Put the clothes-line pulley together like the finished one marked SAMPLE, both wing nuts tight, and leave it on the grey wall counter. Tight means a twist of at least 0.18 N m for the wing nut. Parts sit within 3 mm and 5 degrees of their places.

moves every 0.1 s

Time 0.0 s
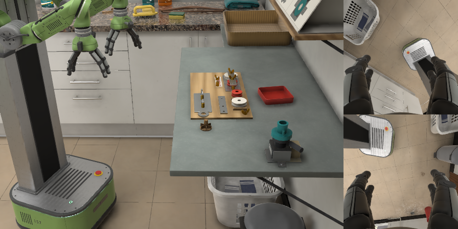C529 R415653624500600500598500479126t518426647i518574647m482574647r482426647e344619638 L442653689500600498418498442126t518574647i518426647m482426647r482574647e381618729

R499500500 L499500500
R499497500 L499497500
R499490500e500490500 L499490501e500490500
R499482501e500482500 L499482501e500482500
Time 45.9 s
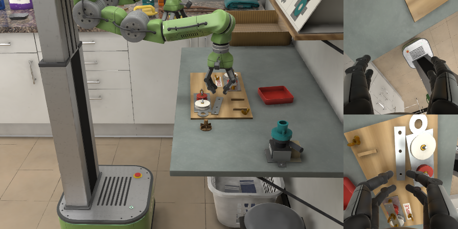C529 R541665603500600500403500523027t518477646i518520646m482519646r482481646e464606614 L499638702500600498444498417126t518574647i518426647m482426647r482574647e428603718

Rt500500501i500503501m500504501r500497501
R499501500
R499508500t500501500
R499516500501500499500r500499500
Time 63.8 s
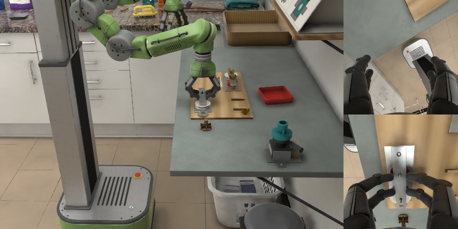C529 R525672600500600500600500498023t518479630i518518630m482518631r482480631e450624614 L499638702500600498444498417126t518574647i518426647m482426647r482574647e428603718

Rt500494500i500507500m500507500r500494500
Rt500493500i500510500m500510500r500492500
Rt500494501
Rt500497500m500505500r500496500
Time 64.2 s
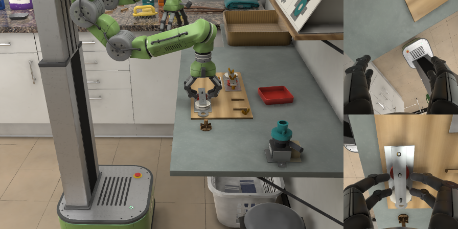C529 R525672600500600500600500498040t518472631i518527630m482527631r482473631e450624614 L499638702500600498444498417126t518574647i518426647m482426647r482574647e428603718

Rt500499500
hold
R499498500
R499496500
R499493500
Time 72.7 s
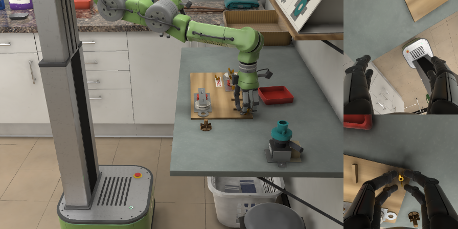C529 R561673576501600500524500403011t518487647i518514647m482514647r482486647e489593599 L499638702500600498444498417126t518574647i518426647m482426647r482574647e428604718

Rt500505500i500495500m500495500r500505500
Rt500505500i500495500m500495500r500505500
Rt500505500i500495500m500495500r500505500
Rt500505500i500495500m500495500r500506500
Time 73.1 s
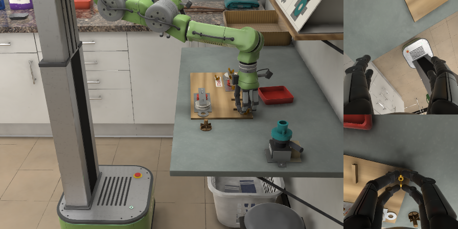C529 R561673576501600500524500403001t518492647i518509647m482508647r482492647e489593599 L499638702500600498444498417126t518574647i518426647m482426647r482574647e428604718

Rt500501499i500498499m500498499r500502499
Rt500504498i500493497m500494497r500506497
Rt500507496i500489494m500490495r500509495
R499493501i500490495m500491496
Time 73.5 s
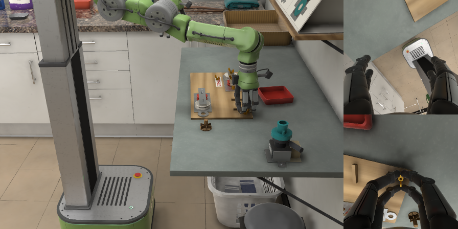C529 R561673576501600500524500403000t518493646i518508646m482507646r482493646e489593599 L499638702500600498444498417126t518574647i518426647m482426647r482574647e428604718

R498481501t500504498i500494497m500495498r500505498
R491471505t500504498
R480466511i500493497
R470467517500500501500t500505498i500492497m500494497r500506497
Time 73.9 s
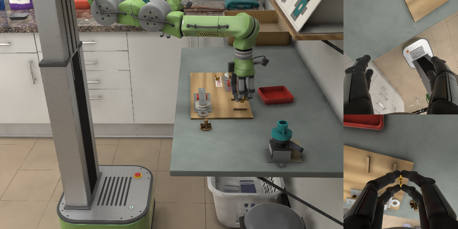C529 R556660579502600500524500403000t519493646i518508646m482507646r482493646e483593601 L499639702500600498444498417126t518574647i518426647m482426647r482574647e428604718

R462473522t500506497i500491496m500493496r500507496
R457481525r500508496
R455487526500500502500m500493497
R455492526r500507497
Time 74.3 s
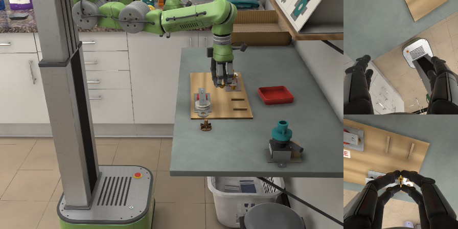C529 R538652591502600499524499403000t519493646i518508646m482507645r482494645e465597609 L499638702500600498444498417126t518574647i518426647m482426647r482574647e428604718

R455497527500499502500
R456503526
R458510524
R467515519
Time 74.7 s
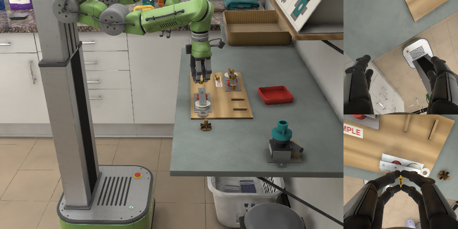C529 R521654602501600499525499403000t519493646i518508646m482507646r482494645e447600615 L499638702500600498444498417126t518574647i518426647m482426647r482574647e428604718

R481519511
R492517505t500505498i500492497m500494498r500505498
R497509501i500494498m500496499r500504499
Rt500504498
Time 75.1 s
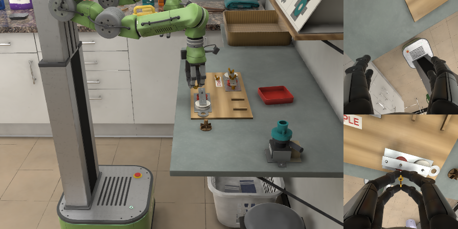C529 R518660604500600500525500403000t519493646i518508646m482507646r482493646e442603617 L499639702500600498444498417126t518574647i518426647m482426647r482574647e428604718

Ri500493497
hold
hold
hold
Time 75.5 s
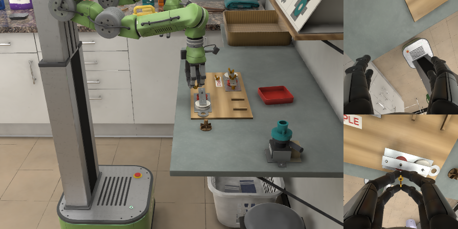C529 R518660604500600500525500403000t519493646i518508646m482507646r482493646e442603617 L499638702500600498444498417126t518574647i518426647m482426647r482574647e428604718

hold
hold
Re503512499
Re503512499
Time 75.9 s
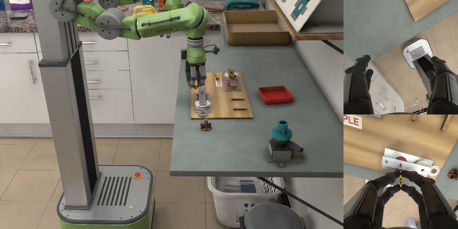C529 R518660604500600500525500403000t519493646i518508646m482507646r482493646e442604617 L499639702500600498444498417126t518574647i518426647m482426647r482574647e428604718

Re502508500 Le500499500
Re501500500
R501500501500498500500
R503501501500496500500
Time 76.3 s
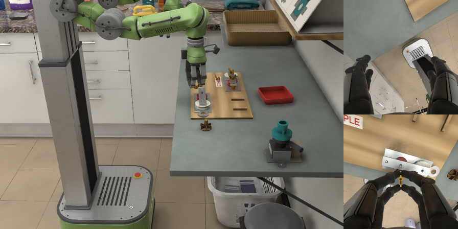C529 R518660604500600500527500404000t519493646i518508646m482507646r482493646e443605617 L499638702500600498444498417126t518574647i518426647m482426647r482574647e428603718

R504503502500494500500
R507502502500492500500
R508502502500491500500
R507502502500491500500
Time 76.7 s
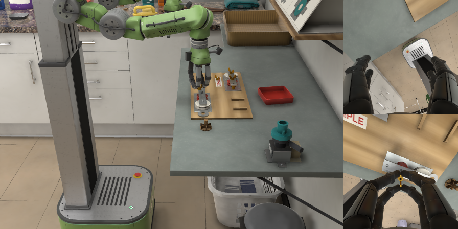C529 R522661605499600500538500408000t519493646i518508646m482507646r482493646e446604616 L499638702500600498444498417126t518574647i518426647m482426647r482574647e428603718

R505502502500492499500
R504501502500494499500
R502501501
R501502501500498500500
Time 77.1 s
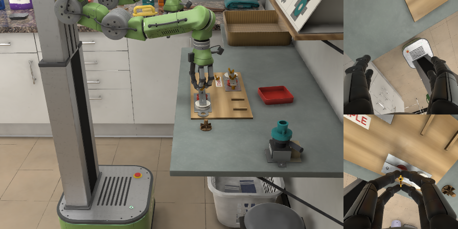C529 R524662605500600500545500411000t519493646i518508646m482507646r482493646e448604616 L499638702500600498444498417126t518574647i518426647m482426647r482574647e428603718

R500502500
R499502500
R499503500
R499503500
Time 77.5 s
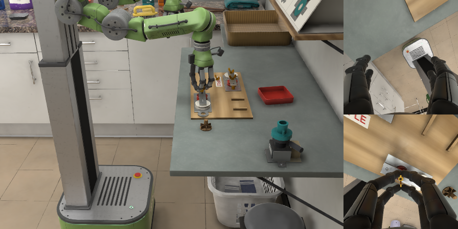C529 R524664605499600500546500411000t519493646i518508646m482507646r482493646e448605616 L499638702500600498444498417126t518574647i518426647m482426647r482574647e428603718

R499502500
R498503500
R498504500
hold
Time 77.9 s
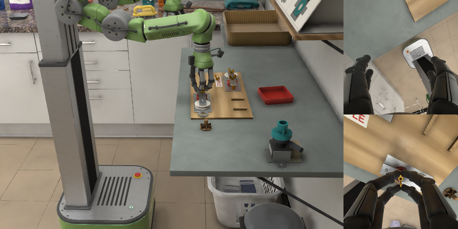C529 R524665605500600499546500411000t519493646i518508646m482506646r482494646e448606616 L499638702500600498444498417126t518574647i518426647m482426647r482574647e428603718

R499501500
hold
hold
R499501500500506500500t499506498i501492497m501495498r501505498
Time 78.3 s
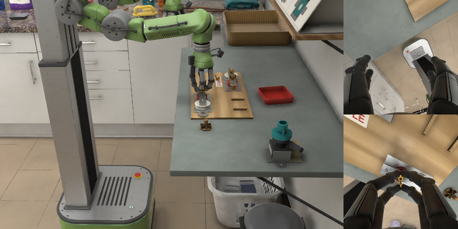C529 R524665605500600499545500411000t519493646i518507646m482506646r482494646e448606616 L499638702500600498444498417126t518574647i518426647m482426647r482574647e428603718

R499501500500512500500i501491496m501494497r501506497
R499501501500521500500i501492497r501505498
R499501501500531500500m501495498r501505498
R499501501500543500500m501494498
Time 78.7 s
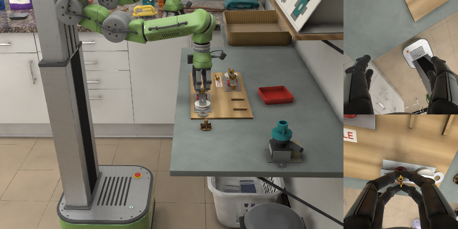C529 R524665605500600500508500400000t518493646i518507646m482506646r482494646e448607616 L499638702500600498444498417126t518574647i518426647m482426647r482574647e428603718

R499501501500553500500
R499501501500557500500
R500501501500558500500r501504499
R500501501500558500500
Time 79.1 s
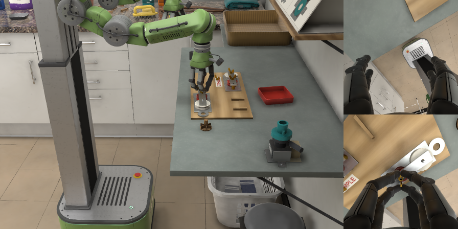C529 R524665606500600500430500428000t518493646i518507646m482507646r482495646e448611616 L499638702500600498444498417126t518574647i518426647m482426647r482574647e428603718

R500501501501558500500
R500501500501558500500
R500501500500559500500
R500501500500559500500
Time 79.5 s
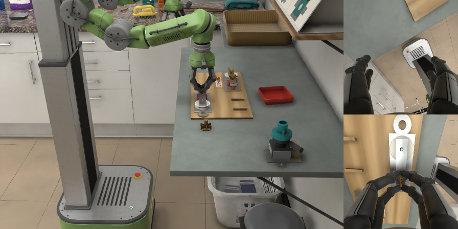C529 R524665606500600501400500507000t518493646i518507646m482507646r482495646e449615616 L499638702500600498444498417126t518574647i518426647m482426647r482574647e428603718

R500501500500558500500
R500501500500558500500
R500501499500558500500
R500501499501558500500
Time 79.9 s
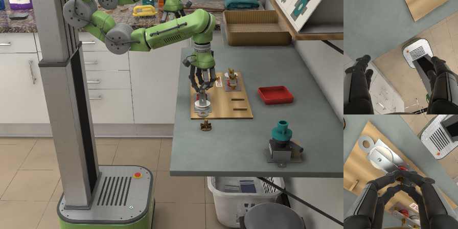C529 R525665606501600500441500581000t518493646i518507646m482507646r482495646e449618616 L499638702500600498444498417126t518574647i518426647m482426647r482574647e428603718

R500501499501558500500
R500501499500558500500
R499501499500558500500
R499501499501558500500
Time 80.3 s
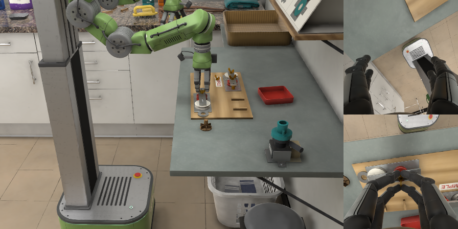C529 R525665605501600500524500597000t518493646i518507646m482506646r482495646e450622616 L499638702500600498444498417126t518574647i518426647m482426647r482574647e428603718

R499501499501558500500
R499501499500558500500
R498501499500558500500
R498501499500559500500
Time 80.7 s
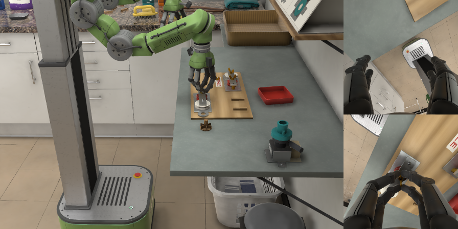C529 R524665605501600499590499544000t518493646i518507646m482506646r482495646e451624616 L499638702500600498444498417126t518574647i518426647m482426647r482574647e428603718

R498501499501559500500
R498501500501558500500
R498501500500558500500
R498501500500558500500
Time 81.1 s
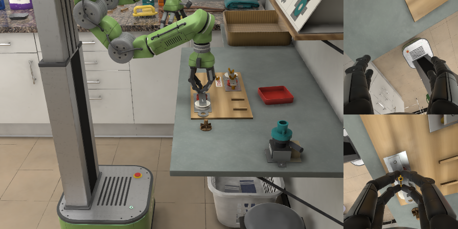C529 R524665605500600499591499459000t518493646i518507646m482506646r482495646e452627616 L499638702500600498444498417126t518574647i518426647m482426647r482574647e428603718

R498501501500556500500
R499501501500545500500
R499501500500532500500
R499501500501527500500
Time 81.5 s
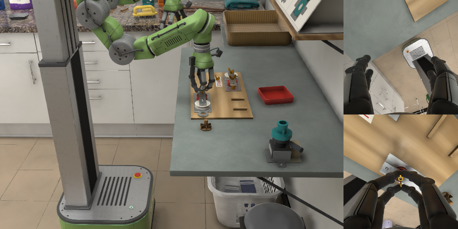C529 R524665605500600499551499414000t518493647i518507646m482506646r482494646e452629616 L499638702500600498444498417126t518574647i518426647m482426647r482574647e428603718

R499501500500526500500
R499501500500520500500
R499501500500510500500
hold
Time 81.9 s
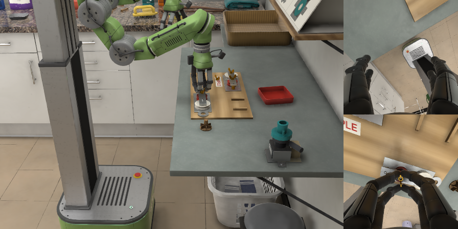C529 R524665605500600500530500405000t518493646i518507646m482506646r482494646e452629616 L499638702500600498444498417126t518574647i518426647m482426647r482574647e428603718

R499501500500501500500
hold
hold
R499501500500498500500t500504498i500496498m500497499r500502499
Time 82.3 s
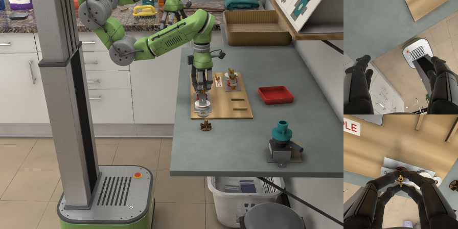C529 R524665605500600500530500405000t518493646i518507646m482506646r482494646e452629616 L499638702500600498444498417126t518574647i518426647m482426647r482574647e428603718

R499501500500496500500t500501500i500499500m500499500r500501500
R499501500500495500500t500499500i500501500m500501500r500499500
R499501500500494500500t500498500i500501500m500502500r500499500
R499501500500491500500t500497500i500502500m500503500r500498500
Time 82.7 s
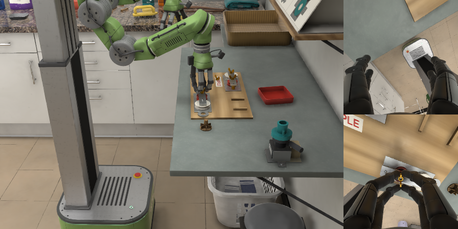C529 R524666605500600500538500407003t518491647i518510647m482508646r482492646e452629616 L499638702500600498444498417126t518574647i518426647m482426647r482574647e428603718

R499500500500486500500t500497500i500502500m500503500r500498500
R499499500500477500500t500492500i500508500m500508500r500491500
R499499501500466500500t500492500i500510499m500510500r500488499
R499499501500454500500i500510499r500489499
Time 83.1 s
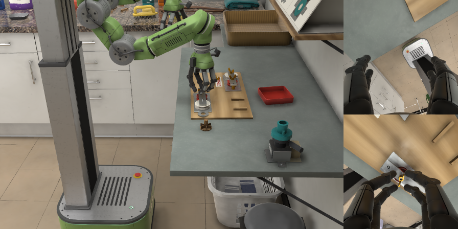C529 R524666605500600499573500431020t518483647i518518646m482516646r482483646e452629616 L499638702500600498444498417126t518574647i518426647m482426647r482574647e428603718

R499499500500446500500i500504500r500495500
R499500500500442500500t500499500i500500501r500500501
R499500500500441500500
R499499500500442500500i500498500
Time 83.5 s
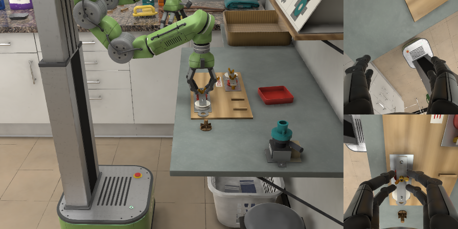C529 R524666605500600499599500512023t518481647i518520647m482519646r482481647e451627616 L499638702500600498444498417126t518574647i518426647m482426647r482574647e428603718

R499499500500442500500
R499499500500441500500
R499499500500441499500
R499499500500441500500
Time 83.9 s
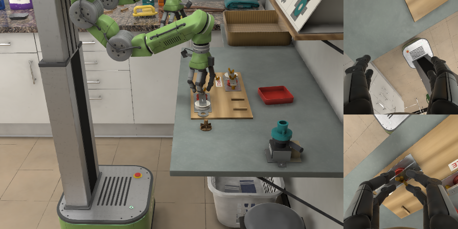C529 R524666605501600500553500585022t518481647i518519647m482519646r482481647e450625616 L499638702500600498444498417126t518574647i518426647m482426647r482574647e428603718

R499499500500441500500
R499500500500441500500m500500501
R499499500500441500500
R499499500500441500500
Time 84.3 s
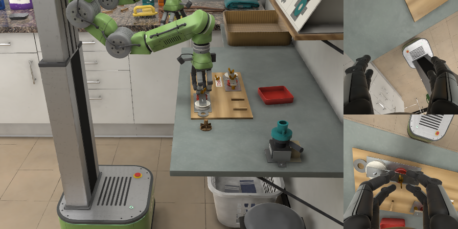C529 R524665605500600501466499594022t518481647i518519647m482519647r482481647e450622616 L499638702500600498444498417126t518574647i518426647m482426647r482574647e428603718

R499499500500441499500
R499499501500441499500
R499499500499441500500
R499499500499441500500
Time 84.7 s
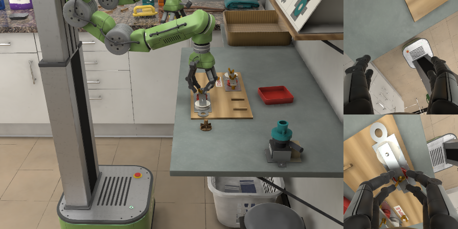C529 R524665605500600500405500532022t518481647i518519647m482519647r482481647e449619616 L499638702500600498444498417126t518574647i518426647m482426647r482574647e428603718

R499500501500442500500
R499499500500441500500
R499499500500441500500
R499499500500442499500
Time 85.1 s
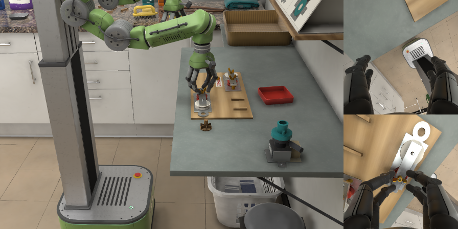C529 R524665605499600500416499446022t518481647i518519647m482519647r482481647e449615616 L499638702500600498444498417126t518574647i518426647m482426647r482574647e428603718

R499499500500441499500
R499499500500441500500
R499500501500441500500
R499499500500441500500
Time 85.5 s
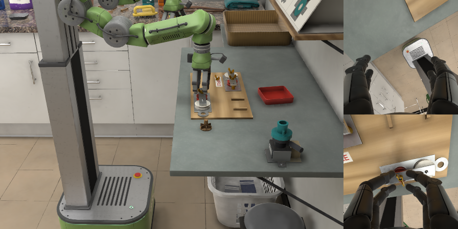C529 R524666605500600500490500401022t518481647i518519647m482519647r482481647e448612616 L499638702500600498444498417126t518574647i518426647m482426647r482574647e428603718

R499499500500446500500
R499499500500466500500
R499499500
hold
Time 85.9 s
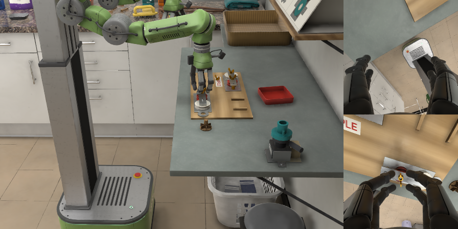C529 R524665605499600500531500405022t518481647i518519647m482519647r482481647e448609616 L499638702500600498444498417126t518574647i518426647m482426647r482574647e428603718

hold
R500499500500502500500t500503500i500497500m500496500r500503500
R500499500500503500500t500505500i500495500m500494500r500506500
R500499500500504500500t500505500i500495500m500494500
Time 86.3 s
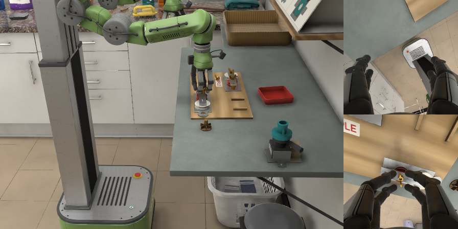C529 R524665605499600500528500404016t518485647i518516647m482515647r482484647e448609616 L499638702500600498444498417126t518574647i518426647m482426647r482574647e428603718

R500499500500505500500t500505500i500495500m500494500r500506500
R500499500500506500500t500505500i500495500m500494500r500506500
R499500500500510499500t500505500i500495500m500494500r500506500
R499500500500524499500t500505500i500495500m500493500r500506500
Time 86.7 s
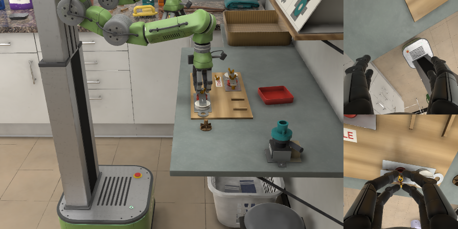C529 R524665605500600500513500401005t518490647i518510647m482509648r482491647e448610616 L499638702500600498444498417126t518574647i518426647m482426647r482574647e428603718

R499499500500539500500t500500499i500495500m500498499r500506500
R499499500500550500500i500495500r500502500
R499500500500556500500t500504498i500497498m500493497r500505497
R500500500500558500500t500510497i500493496m500486495r500507496
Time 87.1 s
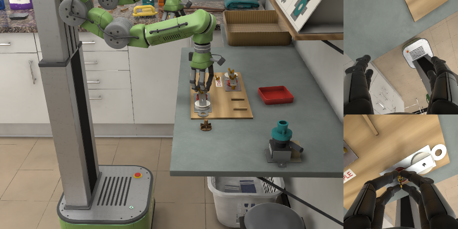C529 R524665605499600500440500420000t518490646i518506646m482509647r482494647e449613616 L499638702500600498444498417126t518574647i518426647m482426647r482574647e428603718

R499499500500559500500
R499499500500559500500t500507498r500508497
R499499500500559500500i500493497m500489496r500509496
R499499500500559500500
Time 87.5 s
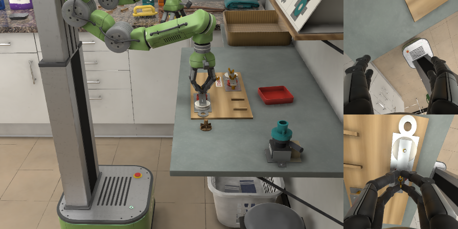C529 R524665605500600501400500497000t518492647i518506646m482507648r482493647e449617616 L499638702500600498444498417126t518574647i518426647m482426647r482574647e428603718

R499500500500559500500
R499499500500559500500
R499499499500559500500
R499500500500559500500
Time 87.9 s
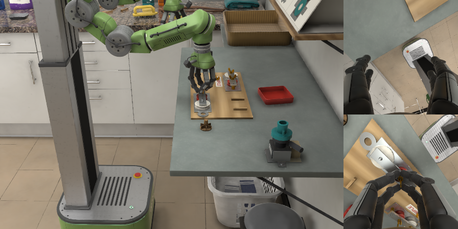C529 R524665605501600501435500576000t518492647i518507646m482507648r482493647e450620616 L499638702500600498444498417126t518574647i518426647m482426647r482574647e428603718

R499500500500559500500
R499500500500559500500
R499500500500559500500
R499500500500559500500
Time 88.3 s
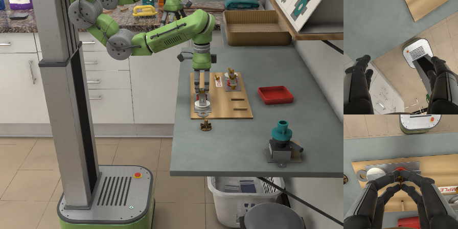C529 R524665605501600500519500598000t519492647i518507646m482507648r482493647e450624616 L499638702500600498444498417126t518574647i518426647m482426647r482574647e428603718

R499500500500559500500
R499500500501559500500
R499500500501559500500
R498500500500559500500
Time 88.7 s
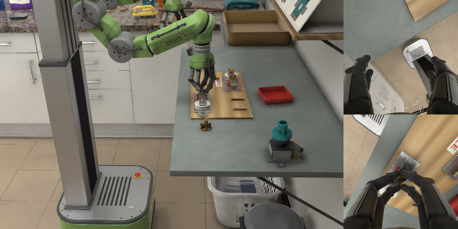C529 R524666605501600500589500546000t519492647i518507646m482507648r482493647e451626616 L499638702500600498444498417126t518574647i518426647m482426647r482574647e428603718

R498500500500558500500
R499500500500559500500
R499499500500559500500
R499499501500559500500
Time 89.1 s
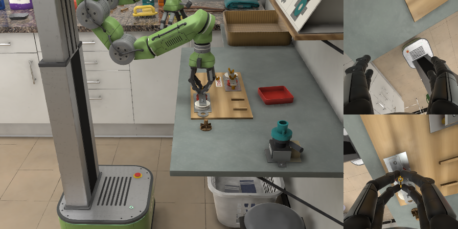C529 R524666605500600499592500460000t519492647i518507646m482507648r482493647e452628616 L499638702500600498444498417126t518574647i518426647m482426647r482574647e428603718

R499500501501559500500
R499500500500559500500
R499500500500555500500
R499499501500534499500
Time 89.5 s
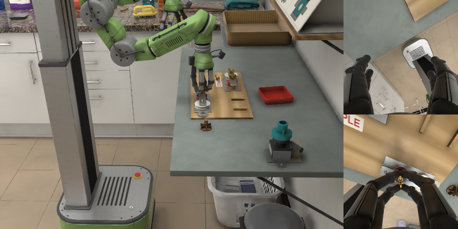C529 R524666605499600500532500405000t519492647i518507646m482507648r482493647e453630615 L499638702500600498444498417126t518574647i518426647m482426647r482574647e428603718

hold
R499500500500501500500
hold
Rt500504498i500494497m500492496r500507497
R499499500500498500500t500501499i500498499m500497499r500502499
